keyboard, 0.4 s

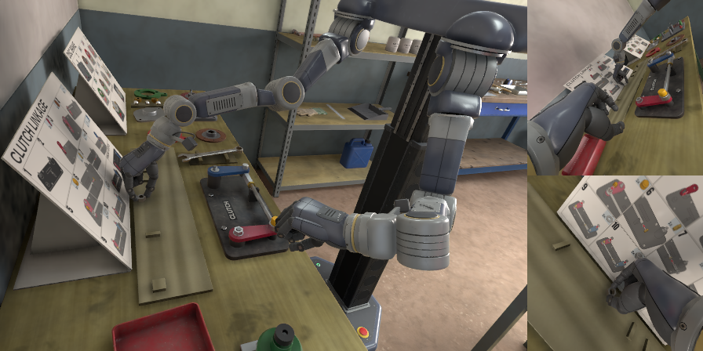R -239 509 675, 0 100 1, -76 1 -65, 5, tips 15 32 124, 15 61 126, 6 44 65, -9 40 57, -21 40 51. L 105 399 454, -39 88 26, 73 47 -49, 13, tips 15 -27 124, 16 -66 125, 6 -43 74, -10 -40 66, -21 -39 60. Base. Camera 527, 8 51 85, 99 -15 0

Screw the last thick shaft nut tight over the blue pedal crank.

R> d11 r41 w6 q4 x5 middle 0 1 -1 ring -1 2 -1 little -1 2 0 L> x1
